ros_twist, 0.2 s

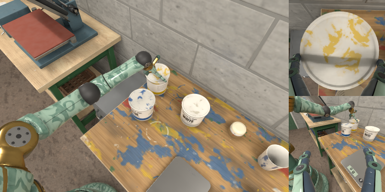R 382 -81 1125, -19 95 -25, 97 22 7, 83, tips 0 -50 96, 0 49 97. L 451 567 1002, 32 32 -89, 68 -73 -2, 83, tips 0 66 86, 0 -60 90. Camera 401 -22 1684, -1 56 -83, 100 -2 -2

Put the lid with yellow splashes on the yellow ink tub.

right_twist: {linear: {x: 0.000, y: 0.000, z: 0.000}, angular: {x: 0.00, y: 0.00, z: 0.00}}
right_gripper: {position: 0.083}
right_thumb: {thumb_x: 0.000, thumb_y: 0.000, thumb_z: 0.000}
right_index: {index_x: 0.000, index_y: 0.000, index_z: 0.000}
left_twist: {linear: {x: 0.000, y: 0.002, z: -0.020}, angular: {x: 0.00, y: 0.00, z: 0.00}}
left_gripper: {position: 0.083}
left_thumb: {thumb_x: 0.000, thumb_y: 0.000, thumb_z: 0.000}
left_index: {index_x: 0.000, index_y: 0.000, index_z: 0.000}
